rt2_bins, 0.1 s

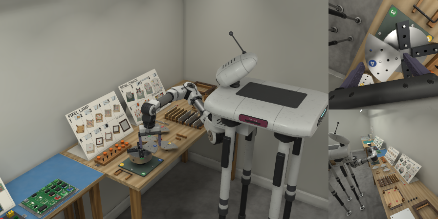R 570 197 983, -1 1 -100, 71 70 0, 96. Base. Camera -488 1559 2063, 51 -73 -45, -82 -57 -2

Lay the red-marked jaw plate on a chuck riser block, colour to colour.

0 129 126 140 128 128 129 32 128 128 128
